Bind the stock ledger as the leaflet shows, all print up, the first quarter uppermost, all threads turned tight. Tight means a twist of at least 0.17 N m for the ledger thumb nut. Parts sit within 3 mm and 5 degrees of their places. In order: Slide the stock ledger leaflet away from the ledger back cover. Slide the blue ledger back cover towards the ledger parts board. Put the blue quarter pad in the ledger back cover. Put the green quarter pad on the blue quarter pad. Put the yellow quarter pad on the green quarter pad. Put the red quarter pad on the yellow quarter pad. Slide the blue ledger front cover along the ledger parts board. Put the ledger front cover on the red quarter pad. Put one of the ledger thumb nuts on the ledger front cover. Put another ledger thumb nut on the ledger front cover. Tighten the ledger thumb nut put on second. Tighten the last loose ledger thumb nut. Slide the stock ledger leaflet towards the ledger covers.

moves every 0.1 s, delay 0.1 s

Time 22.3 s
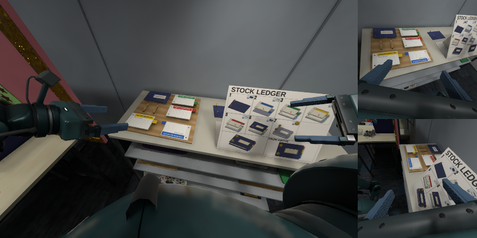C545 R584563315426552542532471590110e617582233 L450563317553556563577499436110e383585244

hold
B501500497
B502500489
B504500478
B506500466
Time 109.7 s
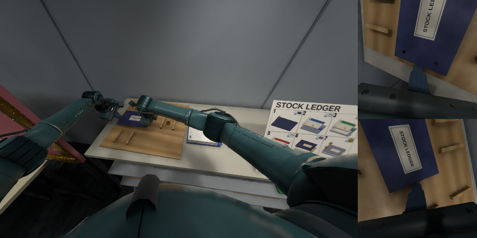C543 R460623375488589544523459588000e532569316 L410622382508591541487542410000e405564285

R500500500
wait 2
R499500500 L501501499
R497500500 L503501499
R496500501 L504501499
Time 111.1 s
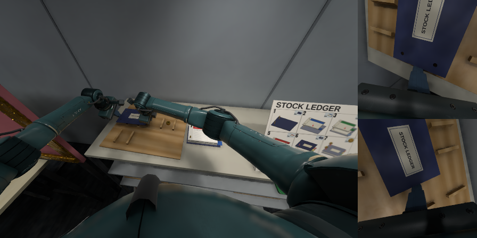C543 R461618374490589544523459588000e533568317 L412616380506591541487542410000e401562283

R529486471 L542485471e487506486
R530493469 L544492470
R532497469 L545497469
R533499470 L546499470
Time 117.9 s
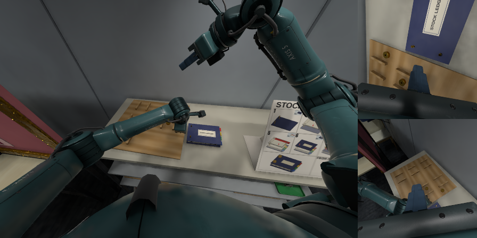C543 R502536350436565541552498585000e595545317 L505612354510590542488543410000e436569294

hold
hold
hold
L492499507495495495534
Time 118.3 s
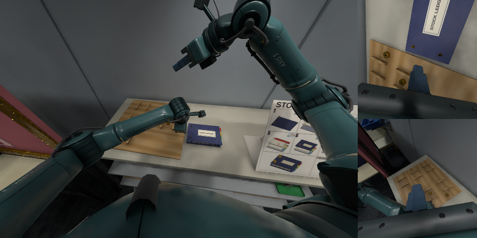C543 R498536351433562542553500585000e593547317 L505612354510590542488543410000e436569294

L484498515489490490500
R500500500 L475499524485485484500
L471500528483482479500
L470504530483481477500
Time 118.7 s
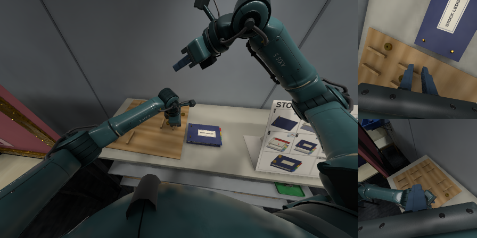C543 R498536351433562542553500585000e593547317 L498611361520593530509528404024e434569294

L472506529485482477500
L479508524489486481500
L485508517494490487500
L493506508497495493500
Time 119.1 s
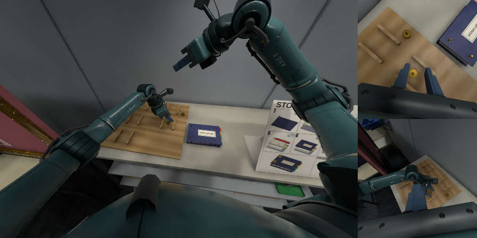C543 R498536350433562542553500585000e593547317 L487613372543588519536503407034e433569294

hold
L500500500
hold
L499501500
L499508499
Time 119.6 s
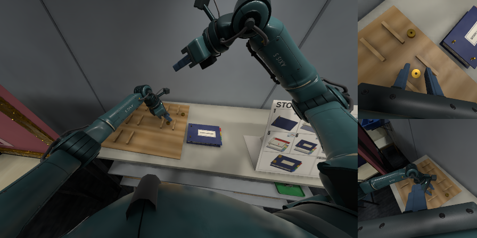C543 R498536350433562542553500585000e593547317 L486614374546587519538500408034e433569294

L499515498
L499517498
L500515499
L500513499
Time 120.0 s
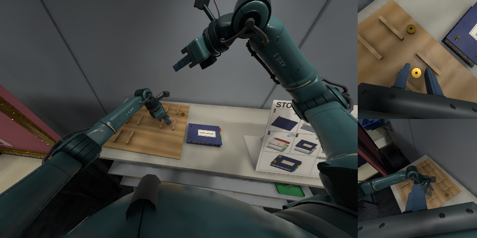C543 R498536351433562542553500585000e593547317 L486619373546587519538500408034e433571293

L500510499
hold
hold
L500501500
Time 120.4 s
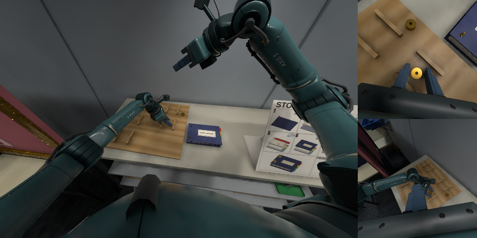C543 R498536350433562542553500585000e593547317 L486623373546587519538500408034e434572292

hold
L500501500500500500480
L500500500
L500498500e502502499
L500488500
L499478500500499500500
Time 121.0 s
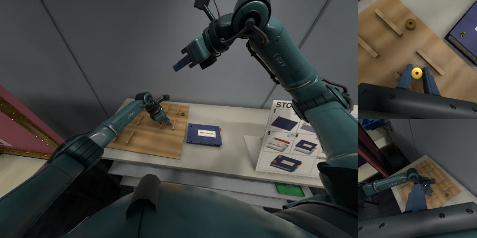C543 R498536351433562542553500585000e593547317 L486622373546587519538500408024e434573292

L494470499500497500500
L487469496500494500500
L476474491500489500500
L466481486500485500500
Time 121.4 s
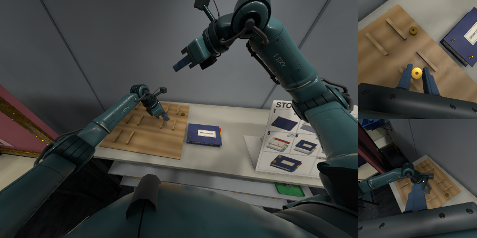C543 R498536350433562542553500585000e593547317 L482610371545587522544500410024e429571292

L460487484500483499500
L459490484500482499500
L460494484500482500500e468510476
L460497484500482500500e471510475
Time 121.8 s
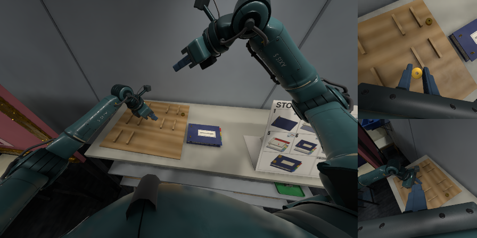C543 R498536351433562542553500585000e593547317 L466605365538586533565500424024e412575283

L461503484500483500500e474509474
L462508485499484500500
L470509488499487500500
L480507492500491500500
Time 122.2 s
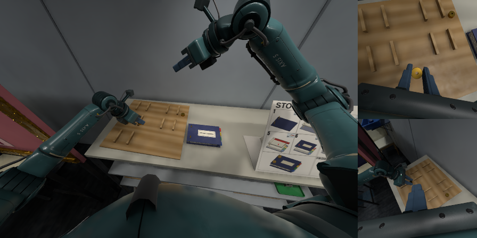C543 R498537350433562542553500585000e594548317 L450607358529587541582500442024e401579272

L490504496
hold
hold
hold
B500501498
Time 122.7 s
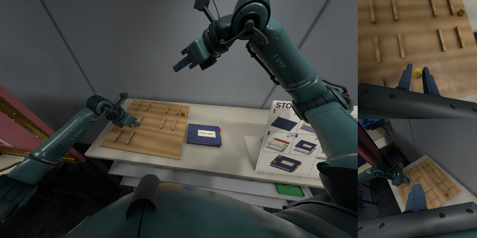C543 R498537351433562542553500585000e594548317 L446609356527587542585500447024e398580268

B499501491
B498502480
B496503468
B495504457
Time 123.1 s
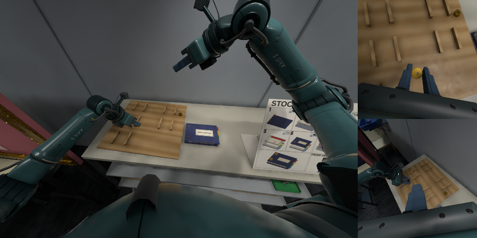C543 R500537350434562542554500584000e594548317 L448609357527587542584500445024e398580268

B494505447
B493506439
B492506433
B491507427
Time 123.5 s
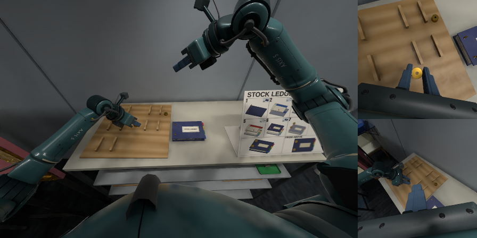C544 R502537348435562544556500583000e594548313 L450609356529587541582500443024e398580269

B491507422
B491508419
B491508417
B491508418
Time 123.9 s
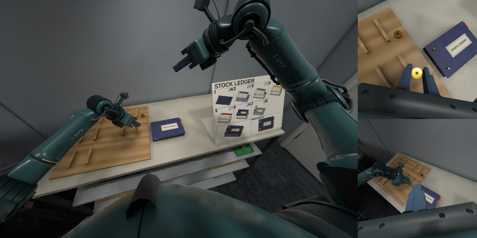C545 R503538348436562545557500582000e594549313 L451610357529587541581500442024e397581269

B491508420
B491508422
B492507427
B493506434
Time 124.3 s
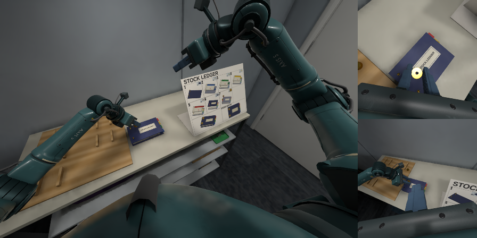C545 R502539349435562544555500583000e594550316 L450611357528587541583500444024e398582268

B493505441
B494505450
B495504459
B497503469
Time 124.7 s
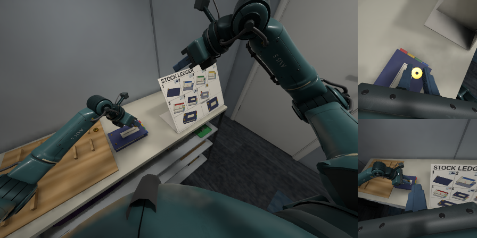C545 R505540347434562543555500584000e598551313 L453611354528587542583500444024e402583267

B498502480
B499501491
hold
hold
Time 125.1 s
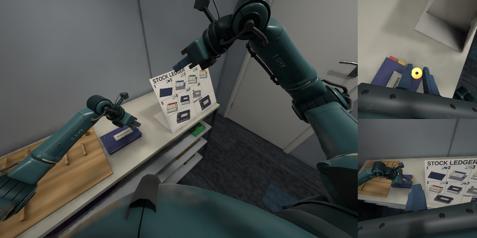C545 R498539347434562542553500585000e593550312 L446611353527587542584500446024e397582266

hold
hold
L491501496500496500500
L481502492500492500500
L470504488500487500500
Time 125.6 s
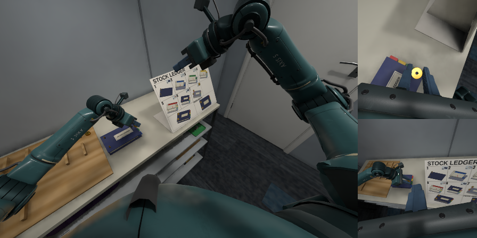C545 R498539347434562542553500585000e593550313 L445611352526587543585500447024e397582265

L464504485500484500500
L460503483500483500500
L460502483500483500500
L460502483500483500500
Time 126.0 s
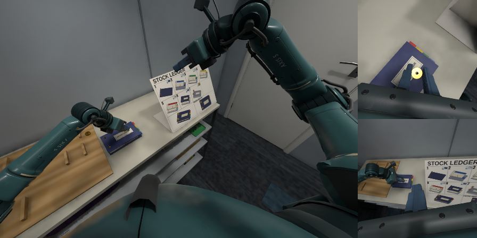C545 R498539347434562542553500585000e593550312 L431612346517586547594500466024e389583255

L460503483500483500500
L462507484499483500500
L465510485499484500500
L472509488500488500500
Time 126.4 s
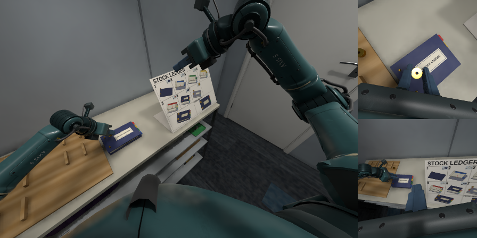C545 R498539347434562542553500585000e593550313 L414614339505587550600500491024e383581244

L480507491500492501500
L489504495500495501500
hold
hold
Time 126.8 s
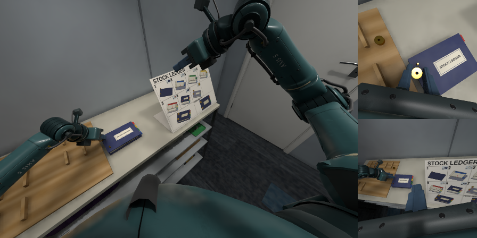C545 R498539347434562542553500585000e593550313 L405617335497587550600500505024e380580238

hold
L500500501
L500500504
L501500506
L501500506
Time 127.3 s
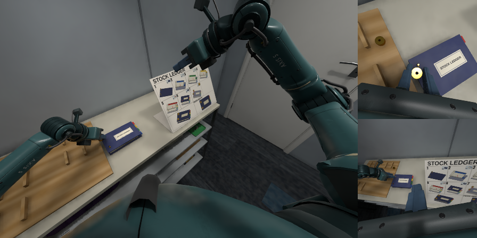C545 R498539347434562542553500585000e593550313 L405617336497587550600500505024e381580239

L500500506
L500500506
L500500506
L500500505
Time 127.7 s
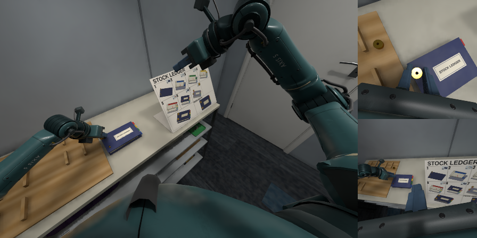C545 R498539347434562542553500585000e593550313 L405617339498587550600500505024e382581241

L500500505
L500501504
L500501503
L500501501
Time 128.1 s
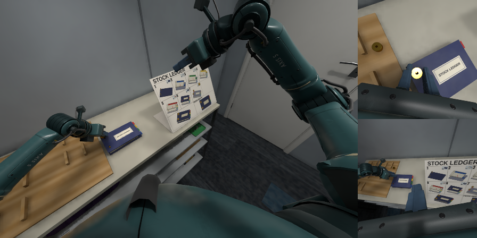C545 R498539347434562542553500585000e593550313 L405617341497587550600500505024e383581243

L500502501
L500503500
L500504500
L500505500
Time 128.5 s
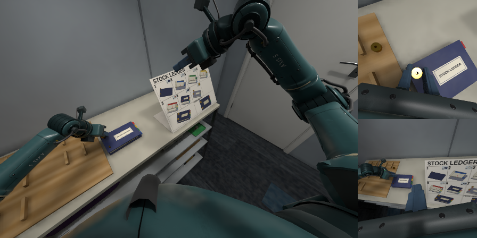C545 R498539347434562542553500585000e593550313 L405618341498587550600500505024e383582243

L500506500
L500506500
L500504499
hold
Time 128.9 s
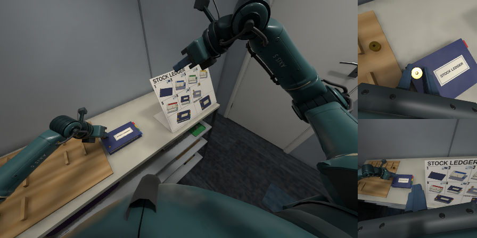C545 R498539347434562542553500585000e593550313 L405620341498586550600500505024e383582243

hold
L500500500
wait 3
L500500500500500500521
hold
hold
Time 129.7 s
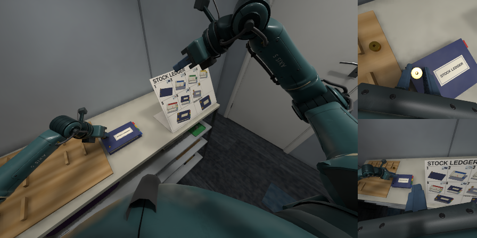C545 R498539347434562542553500585000e593550313 L405620341498586550600500505030e383582243

hold
hold
hold
L499497500
L498488501500501500500
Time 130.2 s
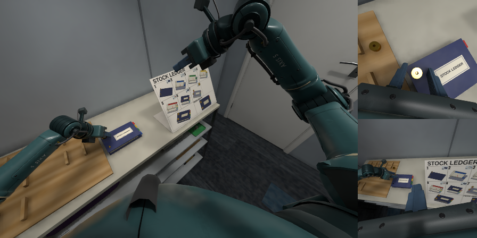C545 R498539347434562542553500585000e593550313 L405620341498586550600500505045e383582243

L492482503500503500500
L478483508500507500500
L466489512499511500500
L458494516499514500500
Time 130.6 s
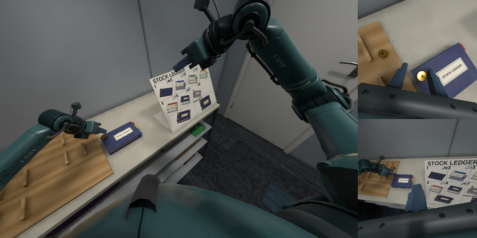C545 R498539347434562542553500585000e593550313 L399614343501587550600500498045e381579244

L458500516500515500500
L460505515500514500500
L466509512500512500500
L475510509500510500500
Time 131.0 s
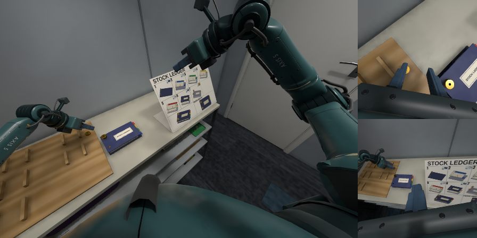C545 R498539347434562542553500585000e593550313 L382614350511587548597500478045e380575248

L483508505500506501500
hold
hold
L500500500500500500500
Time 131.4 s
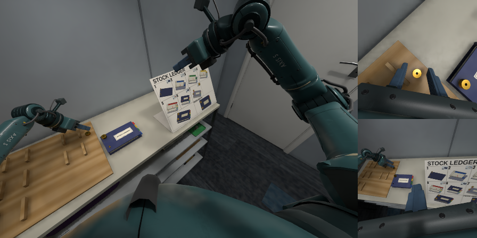C545 R498539347434562542553500585000e593550312 L377616351515587548595500470045e381574252

hold
hold
L502508499
L503515497
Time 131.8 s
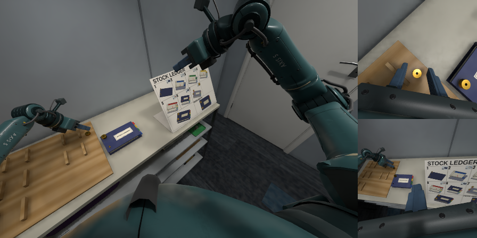C545 R498539347434562542553500585000e593550313 L376616352515587548595500470045e381574252

L502519497
L501516498
L501513499
L500510499
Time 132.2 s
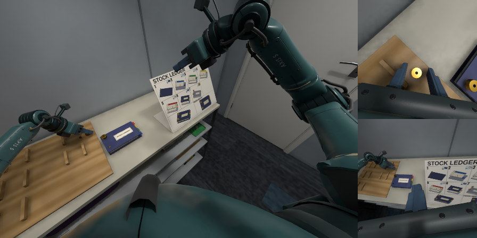C545 R498539347434562542553500585000e593550313 L377624351515587548595500470045e382576251

L500505500
hold
hold
L500500500500500500470
L500499500
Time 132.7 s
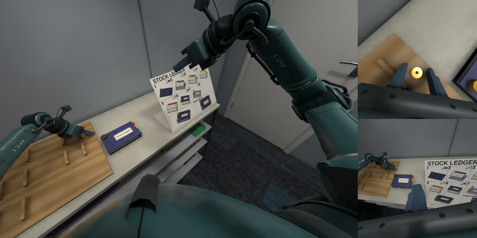C545 R498539347434562542553500585000e593550313 L377625351515587548596500470044e383577251

hold
L500497501
L500488501
L501478500
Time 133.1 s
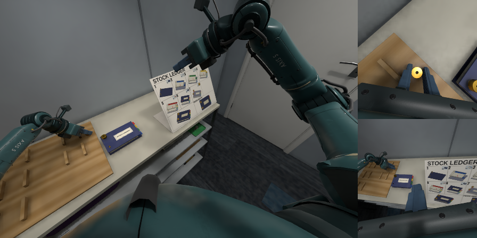C545 R498539347434562542553500585000e593550313 L377624351515587548596500470024e383577250

L506472496500499500500
L514472490500497500500
L526479482500493500500
L535489475500491500500
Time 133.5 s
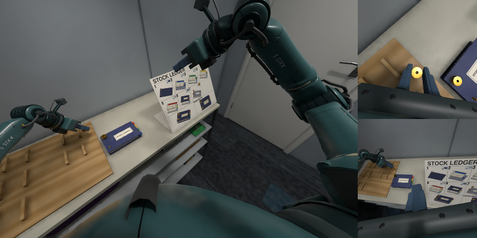C545 R498539347434562542553500585000e593550312 L381613348513587548596500473024e380574248

L541496471500490499500e494505474
L541498471500490499500
L542500470500490499500
L541502471500490500500
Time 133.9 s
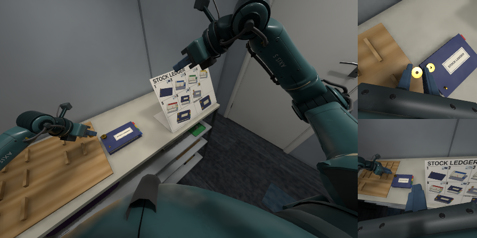C545 R498539347434562542553500585000e593550313 L398611336506587550599500488024e377575238

L539506472500490500500
L537509475500491499500
L530509480500493499500
L520507486500495500500
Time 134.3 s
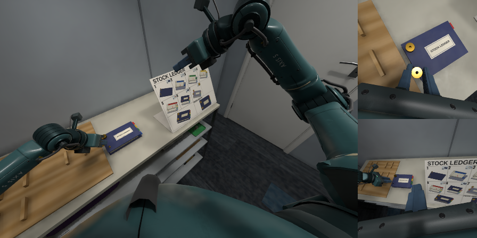C545 R498539347434562542553500585000e593550313 L414614325499587550600500501024e378578233

L510504493
hold
hold
hold
hold
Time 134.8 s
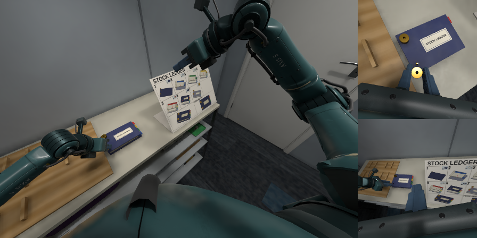C545 R498539347434562542553500585000e593550313 L418616322498587550600500504024e379581232

L500500502
L499501504
L499502506
L500502506
L500501506
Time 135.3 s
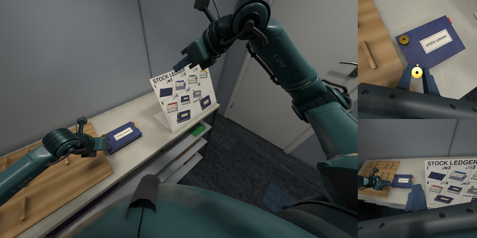C545 R498539347434562542553500585000e593550313 L418616323498587550600500504024e379581233

L500501505
L499501506
L499501506
L499501505
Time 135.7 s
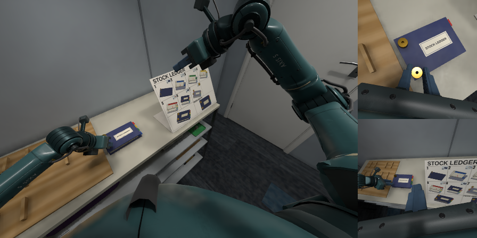C545 R498539347434562542553500585000e593550313 L418617326498587550600500504024e380582235

L500502503
hold
L500502500
L500503500
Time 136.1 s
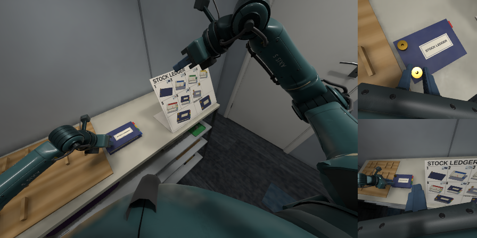C545 R498539347434562542553500585000e593550313 L417618327498587550600500504024e381582236

L500504500
L501505500
L500506500
L500506500
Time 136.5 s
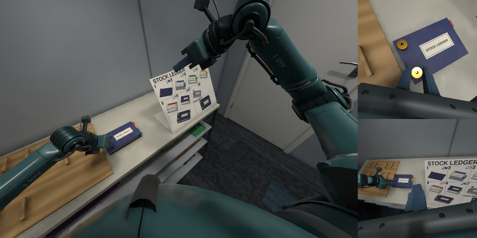C545 R498539347434562542553500585000e593550313 L417619327498587550600500504024e381583236

L500504500
hold
hold
L500500500
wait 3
